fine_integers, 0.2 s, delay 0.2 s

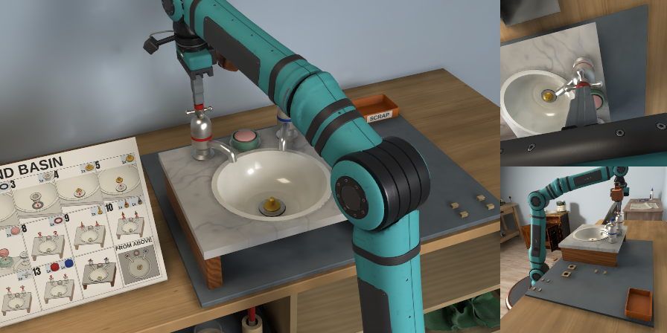R 669 241 277, 0 -2 -100, 99 12 0, 0. Camera -496 402 924, 79 -18 -58, -25 -97 -3
66884,24055,27740,20804,23385,-237,0

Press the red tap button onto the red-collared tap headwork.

66763,24014,26323,20806,23398,-296,0
